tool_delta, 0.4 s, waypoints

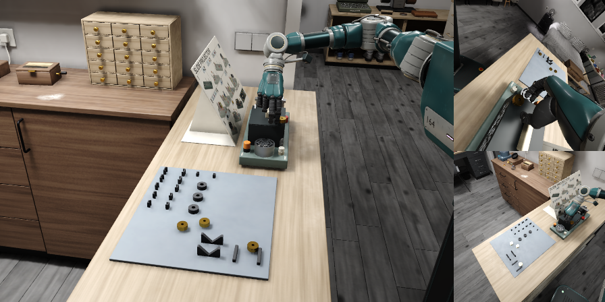R 160 559 1221, -1 100 -1, -13 -1 -99, 31, tips 15 23 124, 24 71 125, 6 69 125, -10 40 66, -21 39 59. Base. Camera 695, 1 49 87, 100 -2 0

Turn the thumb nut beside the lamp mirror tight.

R545514499500499500501t500500500i499500500m501501500r500500499l500500500 B500500500
